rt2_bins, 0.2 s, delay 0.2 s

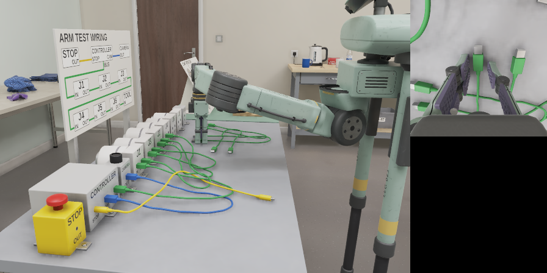R 673 -215 19, 0 0 -100, 18 -98 0, 30. Base. Camera 462 1048 398, 15 -95 -28, -99 -15 0

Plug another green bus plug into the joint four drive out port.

0 128 128 128 128 128 128 255 128 128 128
